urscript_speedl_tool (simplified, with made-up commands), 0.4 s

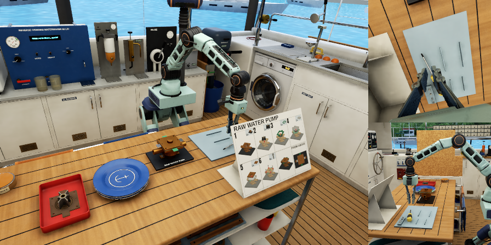R 272 639 1039, 0 100 0, -47 0 88, 16. Base. Camera 745, 2 50 87, 100 -5 0

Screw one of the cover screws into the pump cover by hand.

speedl(in_tool([-0.267, -0.044, 0.035, 0.00, 0.00, 0.00]), a=5)
rq_move(225)
set_base([0.000, 0.000, 0.000])
